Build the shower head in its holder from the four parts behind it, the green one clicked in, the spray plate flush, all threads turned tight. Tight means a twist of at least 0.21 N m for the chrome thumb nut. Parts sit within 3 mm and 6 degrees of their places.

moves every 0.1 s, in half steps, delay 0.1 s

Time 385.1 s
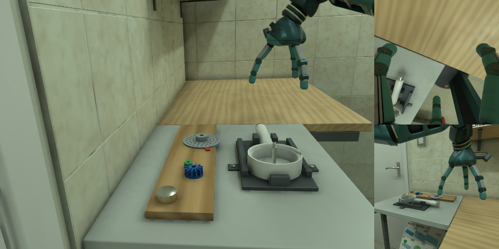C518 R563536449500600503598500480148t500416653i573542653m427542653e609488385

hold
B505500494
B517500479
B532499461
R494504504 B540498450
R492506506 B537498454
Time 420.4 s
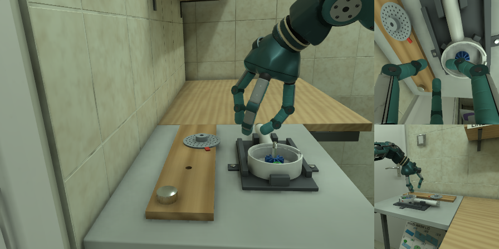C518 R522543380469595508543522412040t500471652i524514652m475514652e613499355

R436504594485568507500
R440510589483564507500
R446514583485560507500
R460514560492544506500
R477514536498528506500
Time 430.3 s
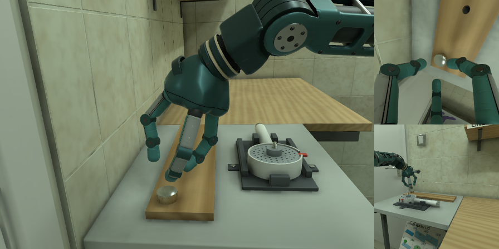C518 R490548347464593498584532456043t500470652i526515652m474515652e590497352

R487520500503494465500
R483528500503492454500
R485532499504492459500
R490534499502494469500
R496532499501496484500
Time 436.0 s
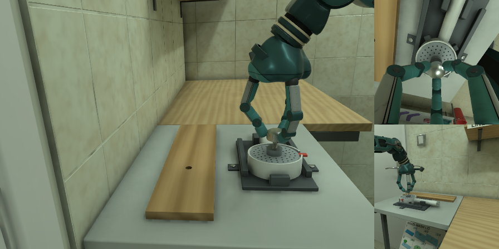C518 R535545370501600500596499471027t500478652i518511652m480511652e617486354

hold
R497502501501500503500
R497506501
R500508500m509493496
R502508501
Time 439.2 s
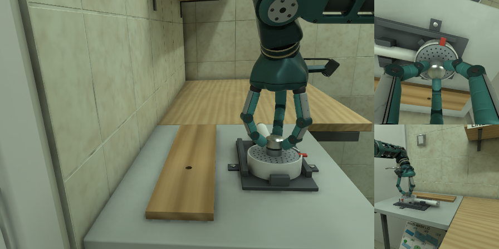C518 R535549370500600500479499402031t500476652i520512652m479512652e597486355

R500500500500376500500
R502500501500378500500
R502500501499380502500t500499500i502501500
R500498500499390502500
R500498500499402502500t500499501m499501501
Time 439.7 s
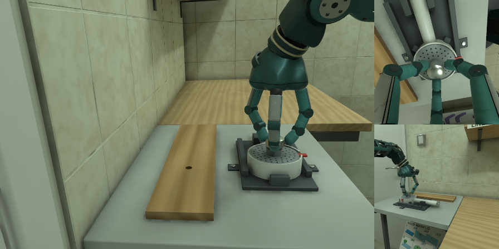C518 R535549370501600499576499436035t500474652i523513652m478513652e614487355

R500500500501422503500t500503501i496498500m503498501
R499502502501456503500
R499504502499498502500t500505500i496498500m505497500
R500504500498546499500t500502499i498499499m503498499
R503502499501578498500t500506497i493496496m507496496
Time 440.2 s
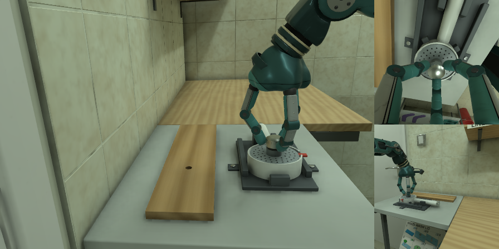C518 R535549370500600499589500454029t500477653i520511653m480511653e616486355

R503502499501598498500t500510495i488493493m512493493
R500500500500612500500i488493494
R497500501500620500500m512493494
R497500501500624500500
R498500499500624500500
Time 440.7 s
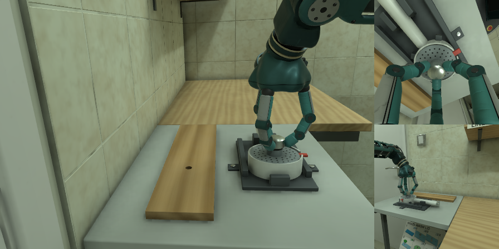C518 R535549370500600499509499400027t500478652i518511651m481511652e603486355

R500498500501624498500i490494496m511494495
R500498500501592498500t500504499i495497498m505497498
R500496500501544498500t500499500i499500500m500500501
R500496500500480500500i501500500m499500500
R500498500498422499500t500499500i501501500m499501500
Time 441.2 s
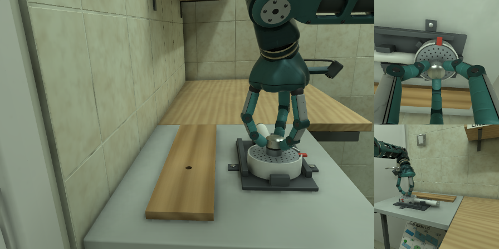C518 R535549370500600500454500411030t500476652i519511652m480511653e593485355

R503500499500386500500t500498499i502501499m498501499
R502500501500378500500
R502500501500378500500t500499500
R500500500499378502500i501501500m499501500
R500500500499384502500t500499501i502501501m498501501
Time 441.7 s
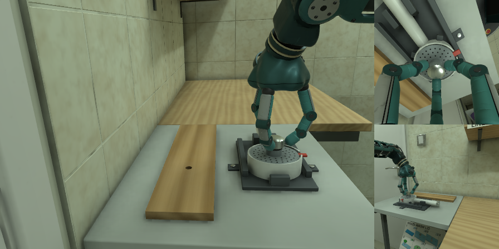C518 R535549370501600499556499417034t500474652i521512651m478513652e610487355

R500498500499396502500
R500498500499410502500t500501500m501500500
R499500502501442503500t500504500i497499501m504498500
R499504502501480503500t500504500
R502504501500528500500t500504500i496498500m504498500
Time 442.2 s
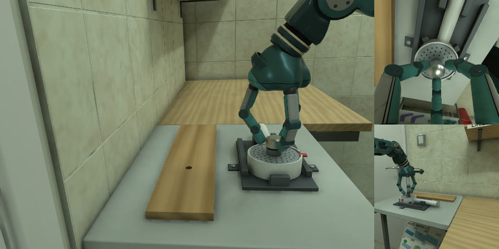C518 R535549370500600500594500467031t500477652i521512653m480512652e617486354

R502502501498568499500t500501499i498499499m501499499
R500500500500592500500t500504498i495497497m505497497
R500500500500608500500t500508497i491495496m509495496
R500500500500618500500t500509497i491494496m510494496
R500500500500624500500t500509496i490494495m511494495
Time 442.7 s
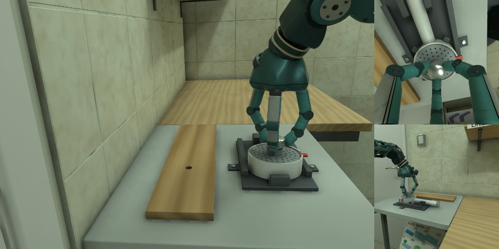C518 R535549370500600499540499408027t500478652i519511651m481511652e608487355

R498500499501624498500t500509496i489494495m512493494
R498498499501624498500
R499498502501608498500
R501498503501564498500
hold
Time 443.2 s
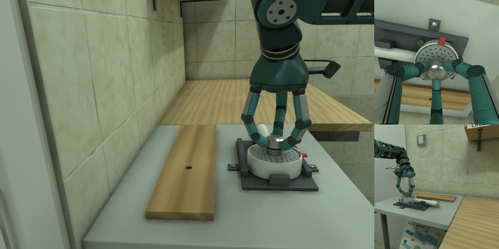C518 R535549370500600500451500413026t500478652i519511651m482511651e593485355

hold
hold
hold
hold
R503500499
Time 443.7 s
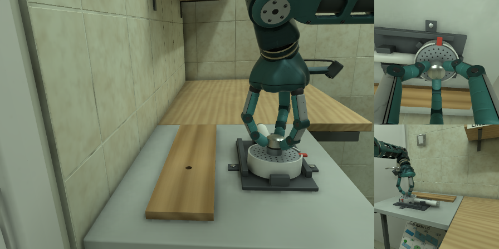C518 R535549370500600500448500415026t500478652i519511651m482510651e592484355

hold
hold
R502498501i491494496m510494496
R500496500500492500500t500504498i496497498m505497498
R500496500500452500500t500499500i501500500m499500500
R500498500500406500500t500499500
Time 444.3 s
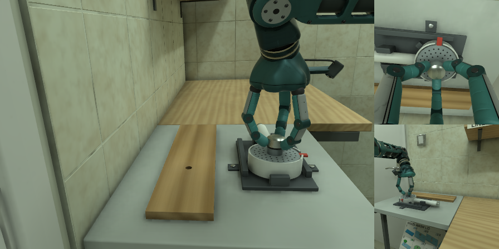C518 R535549370500600500453500412027t500478652i519511652m481511652e594485355

R502498501500382500500t500499500i501501500m499501500
R502498501499376502500t500498500i502501500m499501500
R502500501499376502500
R500500500499378502500
R500500500499390502500m500500499
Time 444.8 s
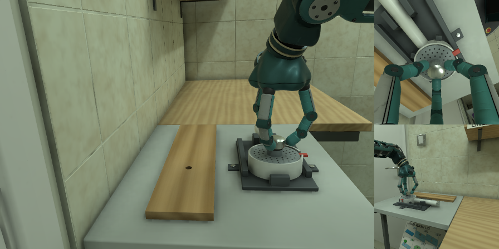C518 R536549370501600499554499416033t500475652i522512652m479512652e612487355

R498500499499402502500
R497500501501420503500t500503501i497498501m503498501
R499500502501456504500t500499501m502499501
R502502501499500502500i496498501m503498501
R500504500500546500500t500503499i498499499m502499499
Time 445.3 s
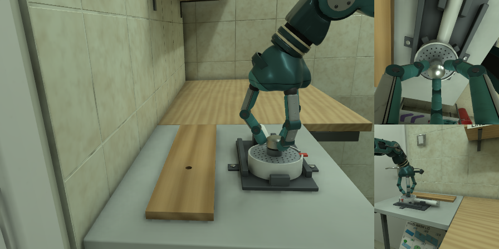C518 R535549370500600500594500466031t500475653i520511653m480512653e617486354

R500502500500578500500t500507497i494497496m506496496
R500500500500598500500t500509496i492496495m508495495
R500500500500612500500t500508497
R497500501500620500500t500508497i492496496m509495496
R497498501500624500500t500509497i491495496m511494495
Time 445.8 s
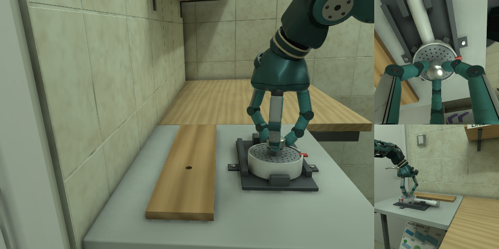C518 R536549370500600500541500409027t500477652i518510651m481511651e607487355

R498498499501624498500t500510496i490494495m512493494
R500498500501624498500
R499498502501592498500t500504498i495497498m505497498
R501496503501544498500t500499500i501500500m499500500
R502498501498480499500m499501500
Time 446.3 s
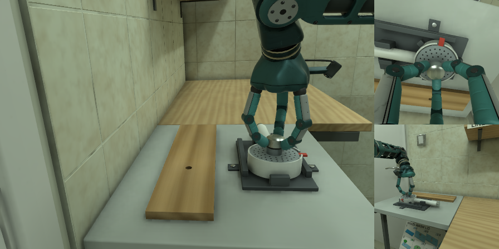C518 R535549370500600500452500412027t500477652i518510651m481511651e593485355

R502498501498422499500t500498500i501501500m498501500
R502498501500388500500t500498500i501501500
R502500501500376500500t500499500
R503500499499376502500
R501500498499376502500
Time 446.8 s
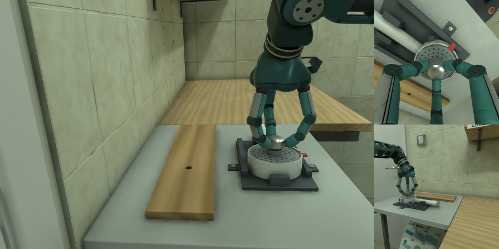C518 R535549370501600500525499403033t500474652i520512652m479512652e607487355

R500500500499384502500
R499500502499396502500i501500500
R499498502499410502500t500501501i500500501m500500501
R497500501501442503500t500499501i497498501m502499501
R500502500501480503500t500499500m503498500
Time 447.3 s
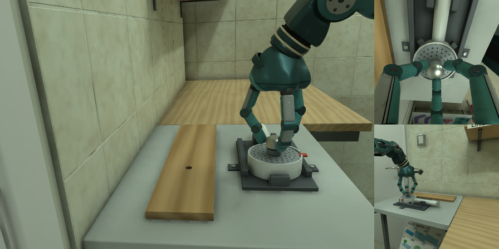C518 R535549370501600500593499462033t500475653i521512652m479512652e617486354

R503504499500528500500t500502500i499499500m501500500
R501502498498566499500t500506498i495497497m505497498
R498500499500590500500t500510497i491495495m509495496
R499500502500608500500t500512496i487492493m513493494
R499500502502620501500t500511496
